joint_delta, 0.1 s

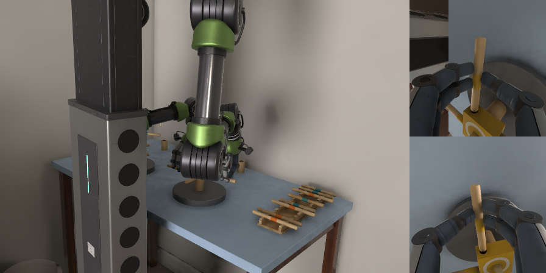R joints -37 -21 125 -12 -77 -154, 305 -65 94, -17 -2 -98, -97 -20 17, 6, tips 0 -11 144, 12 12 146, -12 13 146. L joints -19 -20 122 1 -101 -150, 229 121 92, -63 -14 -77, 75 15 -64, 6, tips 0 11 144, 12 -12 145, -12 -12 145. Torso joints 678. Base. Camera -593 -967 582, 63 73 -26, 76 -65 4

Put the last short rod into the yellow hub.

R492502498496498508494t500513494i500488495m500489496 L492503497500500509494t500482491i500515493m500516492 B500500500
